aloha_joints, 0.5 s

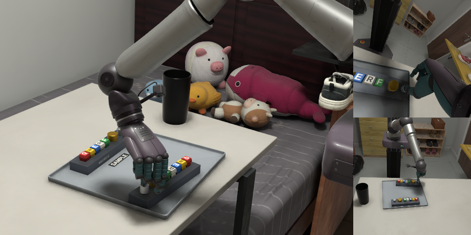R joints -19 64 7 69 16 77 -150, 477 237 64, 0 0 -100, -97 26 0, 17, tips 15 25 125, 15 69 126, 6 44 74, -10 40 66, -22 39 59. Torso joints 813. Base. Camera -109 1058 675, 49 -77 -41, -83 -56 5
[-0.329, 1.121, 0.116, 1.201, 0.288, 1.350, -2.613, 0.17, 0.015, 0.025, 0.125, 0.015, 0.069, 0.126, 0.006, 0.044, 0.074, -0.010, 0.040, 0.066, -0.022, 0.039, 0.059, 0.813, 0.000, 0.000, 0.000]

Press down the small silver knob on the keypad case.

[-0.326, 1.132, 0.121, 1.190, 0.282, 1.356, -2.608, 0.17, 0.015, 0.025, 0.125, 0.015, 0.069, 0.126, 0.006, 0.044, 0.075, -0.010, 0.040, 0.066, -0.022, 0.039, 0.059, 0.812, 0.000, 0.000, 0.000]
